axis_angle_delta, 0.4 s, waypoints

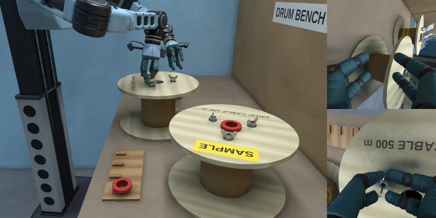R 420 -149 1009, -12 -28 -95, -26 94 -24, 0, tips 1 -2 133, 19 13 105, -19 12 106, -19 -12 106. L 520 150 1005, 32 -78 -54, 10 -54 84, 38, tips 19 27 131, 19 -27 131, -19 -27 131, -19 27 131. Base. Camera 571 -1084 1299, -9 91 -40, 100 10 0

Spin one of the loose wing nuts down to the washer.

right position: 3.3 2.3 0.0; rotation: -0.27 0.95 -0.13 0.3; thumb: -0.1 0.2 -0.1; index: 0.0 0.1 0.1; middle: 0.0 0.0 0.0; ring: 0.0 0.0 0.1
left position: 0.0 0.1 0.0; gripper: 3.8; thumb: 0.0 0.1 0.0; index: 0.0 -0.1 0.0; middle: 0.0 -0.1 -0.1; ring: 0.0 0.0 0.0
base: 0.0 0.0 0.0
